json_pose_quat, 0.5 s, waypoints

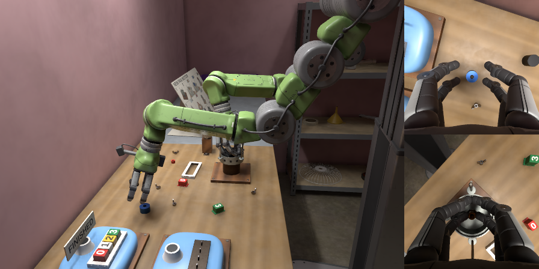R 402 10 92, -31 23 -92, 60 80 0, 0, tips 18 -6 146, 18 7 146, -18 13 147, -18 -13 147. L 639 296 70, 32 13 -94, 39 -92 0, 45, tips 18 31 147, 18 -30 147, -18 -30 147, -18 31 147. Base. Camera 214 987 563, 28 -89 -37, -96 -28 -4
{"right": {"position": [0.402, 0.010, 0.092], "rotation": [0.187, -0.309, -0.930, -0.064], "gripper": 0.000, "thumb": [0.018, -0.006, 0.146], "index": [0.018, 0.007, 0.146], "middle": [-0.018, 0.013, 0.147], "ring": [-0.018, -0.013, 0.147]}, "left": {"position": [0.639, 0.296, 0.070], "rotation": [0.033, -0.965, -0.198, -0.171], "gripper": 0.045, "thumb": [0.018, 0.031, 0.147], "index": [0.018, -0.030, 0.147], "middle": [-0.018, -0.030, 0.147], "ring": [-0.018, 0.031, 0.147]}, "base": [0.000, 0.000, 0.000]}

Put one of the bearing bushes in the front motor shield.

{"right": {"position": [0.402, 0.011, 0.094], "rotation": [0.189, -0.310, -0.930, -0.059], "gripper": 0.019, "thumb": [0.018, -0.017, 0.147], "index": [0.018, 0.017, 0.147], "middle": [-0.018, 0.017, 0.147], "ring": [-0.018, -0.018, 0.147]}, "left": {"position": [0.639, 0.297, 0.070], "rotation": [0.033, -0.964, -0.198, -0.171], "gripper": 0.046, "index": [0.018, -0.031, 0.147], "middle": [-0.018, -0.031, 0.147]}}
